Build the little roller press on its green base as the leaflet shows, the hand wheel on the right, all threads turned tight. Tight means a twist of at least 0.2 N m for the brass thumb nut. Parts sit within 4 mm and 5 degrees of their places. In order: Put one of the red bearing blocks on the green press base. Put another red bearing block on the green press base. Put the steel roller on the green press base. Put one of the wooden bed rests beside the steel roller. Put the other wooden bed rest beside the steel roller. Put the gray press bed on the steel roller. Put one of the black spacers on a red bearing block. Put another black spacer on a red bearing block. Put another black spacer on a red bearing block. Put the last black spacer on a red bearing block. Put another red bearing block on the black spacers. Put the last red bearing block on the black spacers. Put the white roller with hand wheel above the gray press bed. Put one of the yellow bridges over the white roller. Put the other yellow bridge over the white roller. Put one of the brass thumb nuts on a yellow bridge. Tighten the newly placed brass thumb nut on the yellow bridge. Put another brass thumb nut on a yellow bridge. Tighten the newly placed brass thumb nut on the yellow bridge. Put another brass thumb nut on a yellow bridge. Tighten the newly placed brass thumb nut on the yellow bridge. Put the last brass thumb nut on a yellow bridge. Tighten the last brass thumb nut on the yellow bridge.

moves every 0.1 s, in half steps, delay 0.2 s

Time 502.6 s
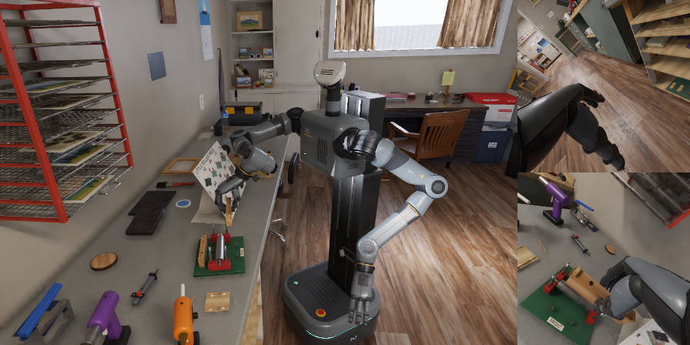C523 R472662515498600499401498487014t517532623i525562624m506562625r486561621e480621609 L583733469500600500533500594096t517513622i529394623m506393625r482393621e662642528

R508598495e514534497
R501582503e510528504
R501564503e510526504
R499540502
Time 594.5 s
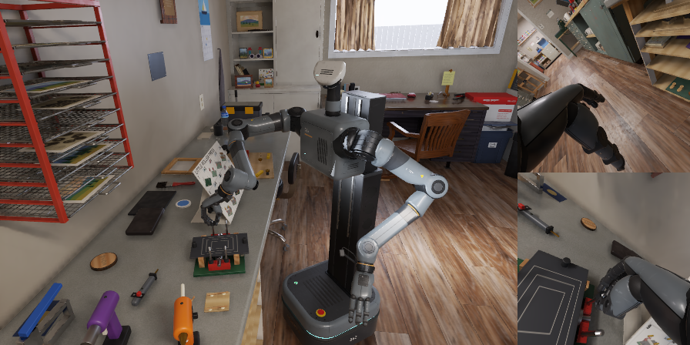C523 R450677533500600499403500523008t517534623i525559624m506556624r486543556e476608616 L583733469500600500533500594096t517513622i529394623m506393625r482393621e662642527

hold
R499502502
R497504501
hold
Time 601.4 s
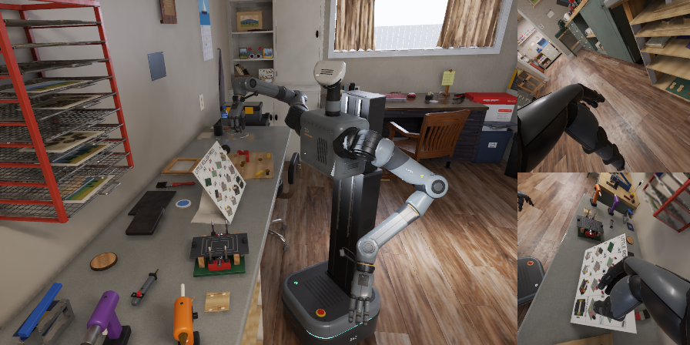C523 R477616655516597516450522416022t517528624i525566624m506566624r487540567e554594705 L583733469500600499533500594096t517513622i529394623m506393625r482393621e662642527

hold
hold
hold
R500498500503500499500
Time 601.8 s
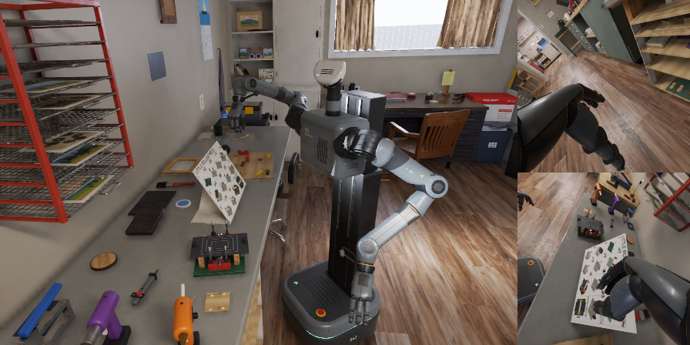C523 R477616654516597516450522416022t517528624i525566624m506566624r487540567e554594705 L583733469500600500533500594096t517513622i529394623m506393625r482393621e662642527

R498496499504498500500
R497496498506496501500e494484499
R497494498509494501500
R495492497512494503500e488474497
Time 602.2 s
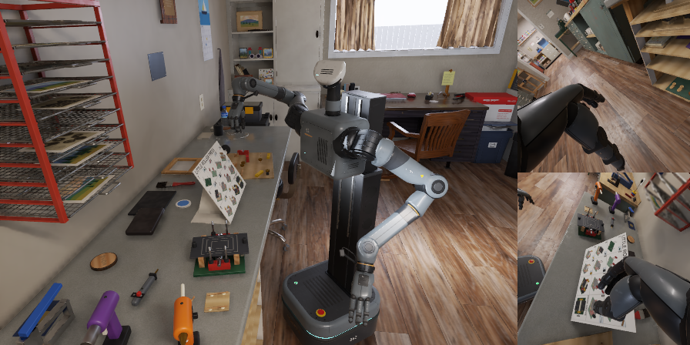C523 R477615655515597519451524416022t517528624i525566624m506566624r487540567e553592705 L583733469500600500533500594096t517513622i529394623m506393625r482393621e662642527

R491490495515492502500e483468497
R490490489518488502500e479464496
R488490485520486503500e471466494
R488492481520484503500e467466492
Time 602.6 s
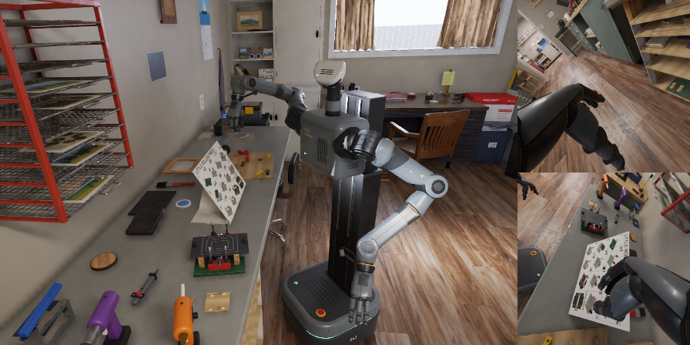C523 R475613654512594531456533416022t517528624i525566624m506566624r487540567e549586704 L583733469500600500533500594096t517513622i529394623m506393625r482393621e662642527

R487492476520482503500e462464489
R485494470520480503500e456466487
R485498463521476501500e451466484
R488504455519472500500e444470480
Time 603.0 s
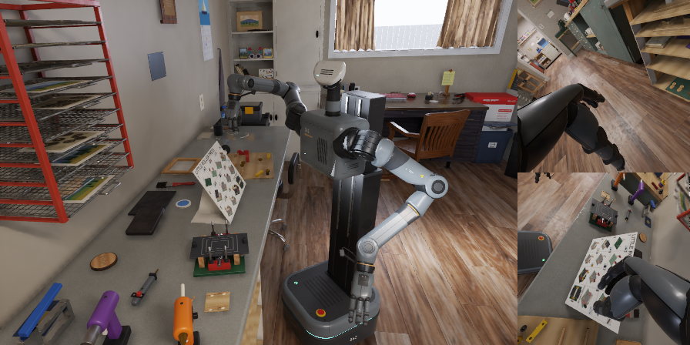C523 R472611649505588547467546417022t517528624i525566624m506566624r487540567e540578702 L583733469500600500533500594096t517513622i529394623m506393625r482393621e662642527

R489508449517470499500e440480480
R489512444514468499500e435488479
R494518440509466496500e434498478
R499524436506466494500e432510477
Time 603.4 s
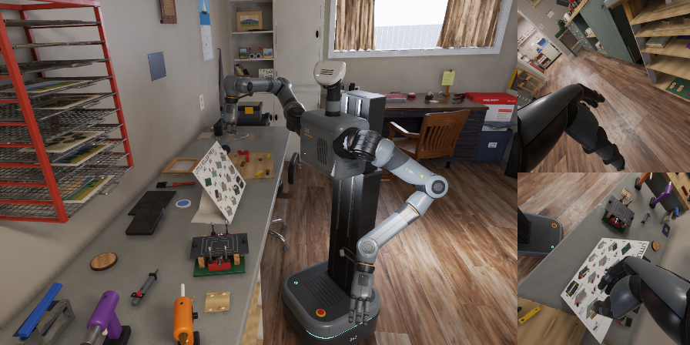C523 R469612640496582557483556419022t517528624i525566624m506566624r487540567e527574698 L583733469500600500533500594096t517513622i529394623m506393625r482393621e662642527

R502528436501466494500
R505528435497466493500e435534479
R509528435491466492500e440546482
R512530442487470490500e446560486
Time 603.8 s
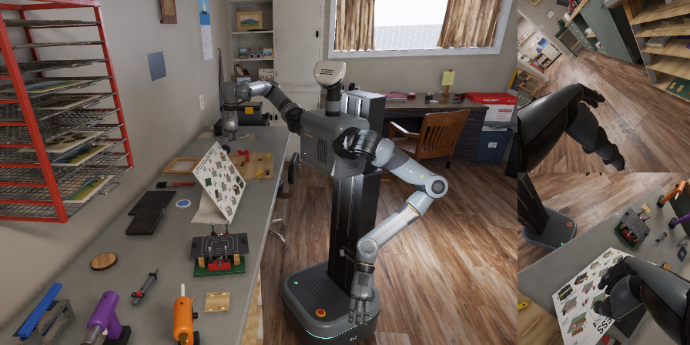C523 R468617626484580558507559420022t517528624i525566624m506566624r487540567e511578693 L583733469500600500533500594096t517513622i529394623m506393625r482393621e662642527

R514528450483474490500e455570489
R514526457477478488500e466580491
R511522467472484488500e479590496
R508520479471488487500e493596500 Le498502499
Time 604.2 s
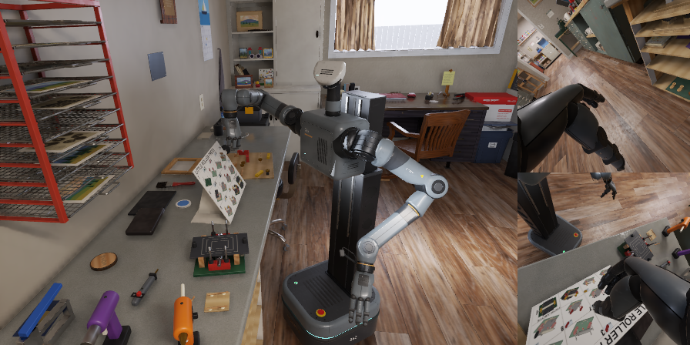C523 R470624613478587544529549418022t517528624i525566624m506566624r487540567e501593690 L583733469500600500533500594096t517513622i529394623m506393625r482393621e662642527

R504518493470494488500e507596504
R499516506470502488500e521600508
R494516522470508488500e534600509
R489518540470514488500e553594516
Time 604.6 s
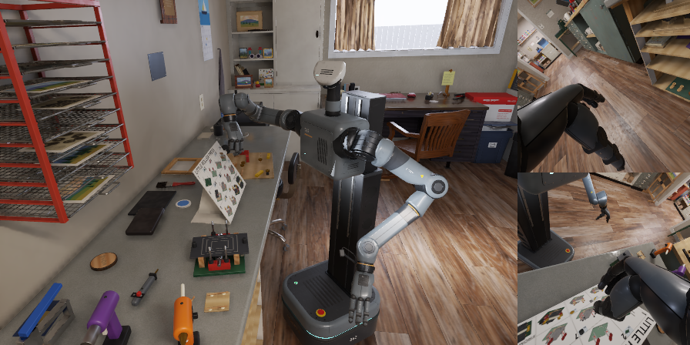C523 R472629609484596521539526412022t517528624i525566624m506566624r487540567e502615691 L583733469500600500533500594096t517513622i529394623m506393625r482393621e662642527

R487522555471520489500e567586517
R488524570475526492500e576578514
R488528584479530492500
R493532596484534492500
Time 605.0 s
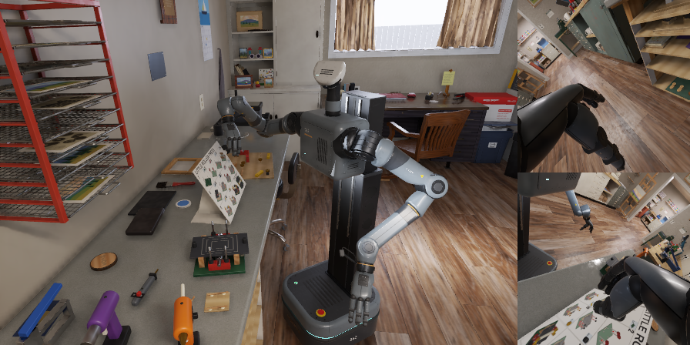C523 R470633618493600499528501404022t517528624i525566624m506566624r487540567e517635694 L583733469500600500533500594096t517513622i529394623m506393625r482393621e662642527

R501534606488536493500
R511534612490538494500e604534510
R521534616494540494500e605522508
R530532619499538495500e601514503
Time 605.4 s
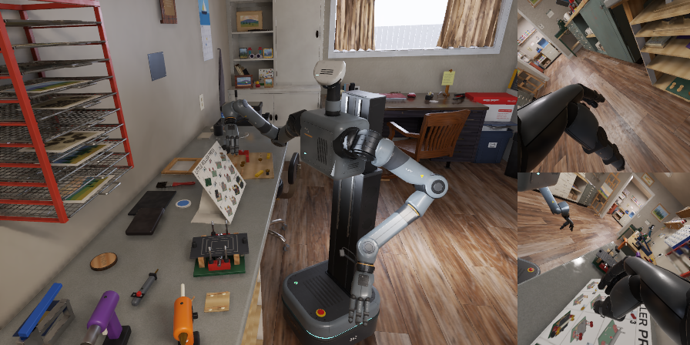C523 R470641643496599486498486401022t517528624i525566624m506566624r487540567e539646696 L583733469500600500533500594096t517513622i529394623m506393625r482393621e662642527

R539528617501538494500e599506499
R547524611504536493500e594498496
R553518605506534494500e586492494
R557512598509532494500e580488492
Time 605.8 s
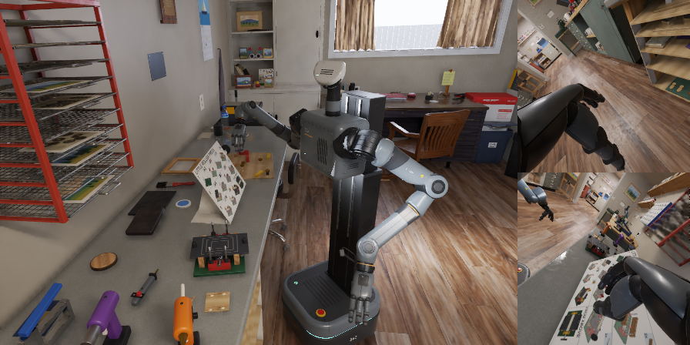C523 R478647666496599486471485405022t517528624i525566624m506566624r487540567e561648695 L583733469500600500533500594096t517513622i529394623m506393625r482393621e662642527

R558508589510530495500e572484490
R555504578510526495500e563482489
R552500565508522495500e554482488
R548498555508520495500e547484489
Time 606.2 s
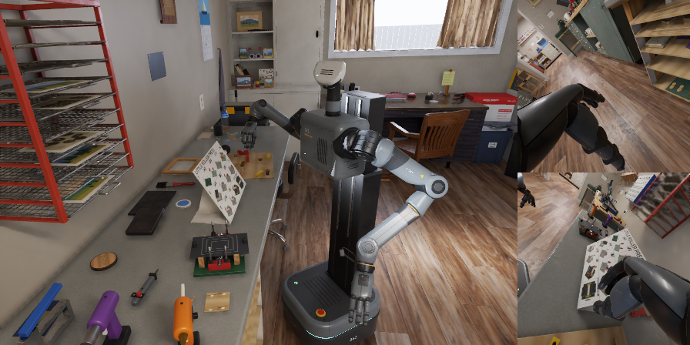C523 R492650689497600493447493416022t517528624i525566624m506566624r487540567e578646692 L583733469500600500533500594096t517513622i529394623m506393625r482393621e662642527

R542498547508516495500e538486491
R533498534507512497500e527488493
R523496524505508499500e519490495
R513498513504506498500
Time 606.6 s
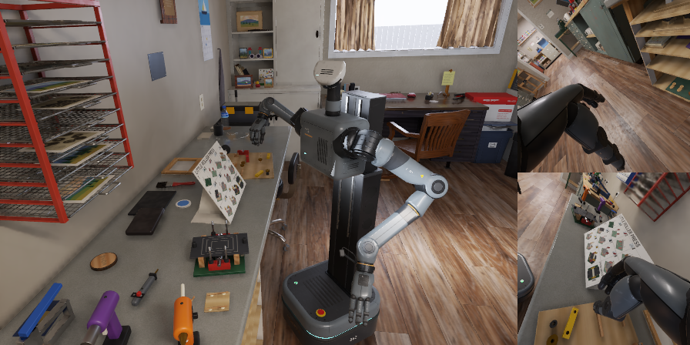C523 R501649699499600498437498422022t517528624i525566624m506566624r487540567e586643690 L583733469500600500533500594096t517513622i529394623m506393625r482393621e662642527

R504500505501502498500
hold
hold
R507530497t500496500i500504500m500503500
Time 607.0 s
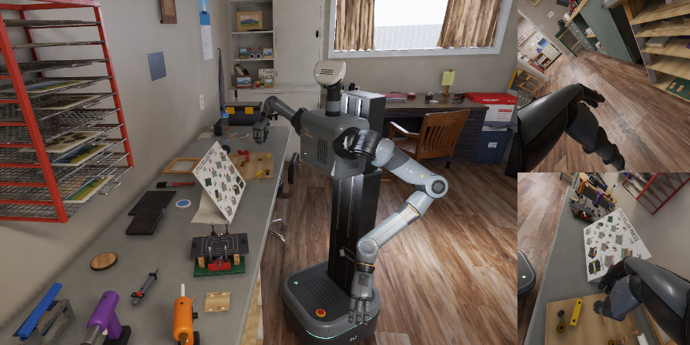C523 R504649701500600500435500424022t517528624i525566624m506566624r487540567e588642690 L583733469500600500533500594096t517513622i529394623m506393625r482393621e662642527

R515562495
R523588493t500497500
R526602492
R523602493
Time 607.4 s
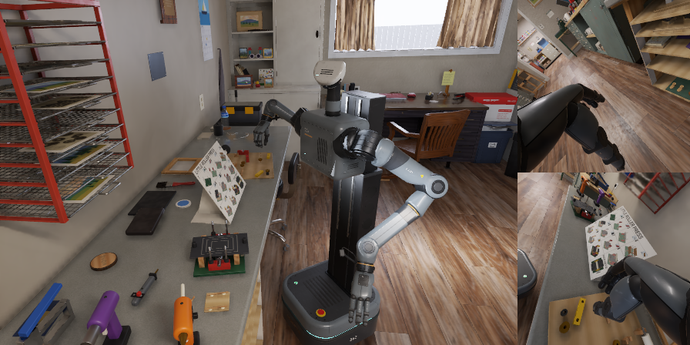C523 R506661701500600500435500424028t517524624i526570624m506569624r487540567e592646683 L583733469500600500533500594096t517513622i529394623m506393625r482393621e662642527

R519592493502500501500
R510576495
R507558497
R503532499
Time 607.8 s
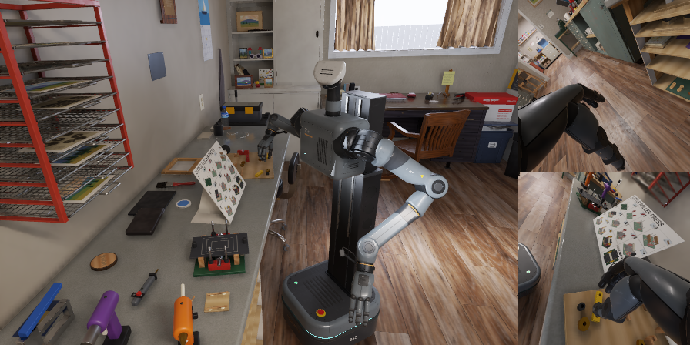C523 R510680699500600500435500424029t517524624i526570624m506569624r487540567e596651673 L583733469500600500533500594096t517513622i529394623m506393625r482393621e662642527

R500510500
hold
hold
hold
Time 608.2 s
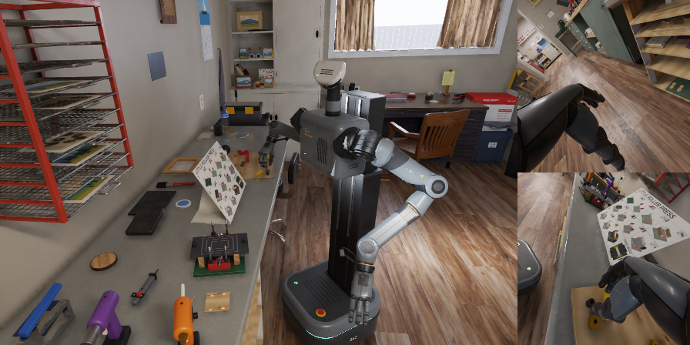C523 R511686699500600500435500424029t517524624i526570624m506569624r487540567e596652671 L583733469500600500533500594096t517513622i529394623m506393625r482393621e662642527

R500520500500512500500
R498538499500522500500
R499542497501522498500
R501538498503518499500
R501532498502512501500
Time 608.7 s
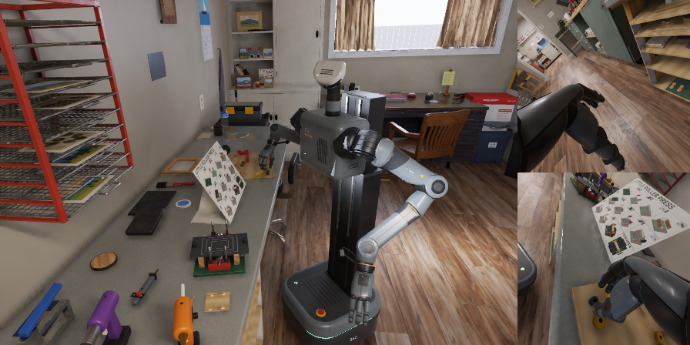C523 R511692699500600500426500433029t517524624i526570624m506569624r487540567e597654667 L583733469500600500533500594096t517513622i529394623m506393625r482393621e662642527

R500526500
R500516500500500500500
hold
hold
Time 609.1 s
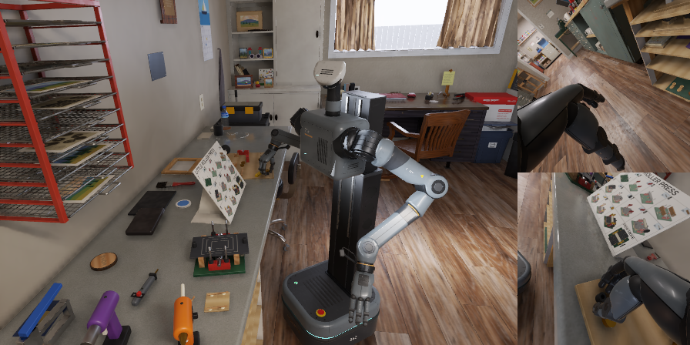C523 R511698699500600501422501437029t517524624i526570624m506569624r487540567e598656664 L583733469500600500533500594096t517513622i529394623m506393625r482393621e662642527

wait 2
Rt500504500i500498500m500498500
R500500500500502500500t500506500i500496500m500496500
Rt500506500
R500500500500498500500t500505500i500496500m500496500
Rt500504500i500496500m500496500
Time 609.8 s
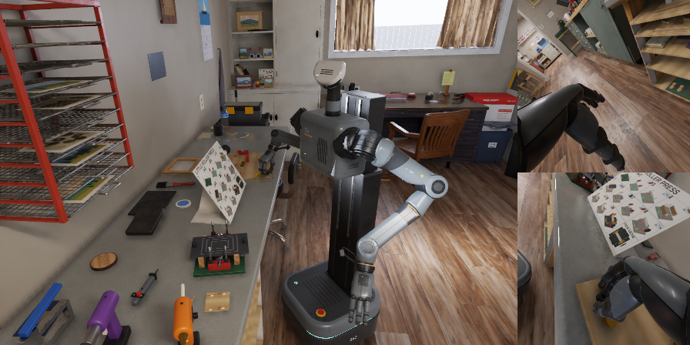C523 R511698699500600501422501437021t517529624i525567624m506566624r487540567e598656663 L583733469500600500533500594096t517513622i529394623m506393625r482393621e662642527

Rt500504500i500496500m500496500
Rt500504500i500496500m500496500
Rt500505500i500496500m500496500
Rt500499500i500496500m500501500
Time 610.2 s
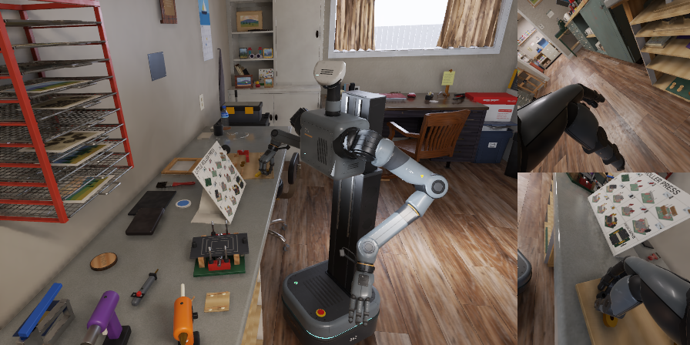C523 R511698699500600501423501437013t517533624i525563624m506562624r487540567e598656664 L583733469500600500533500594096t517513622i529394623m506393625r482393621e662642527

Ri500495500
Rt500505498i500499499m500498499
R500498500t501513497i500498499m500495499r500500498
R500490500t501513497i500498499m500494499r500500497
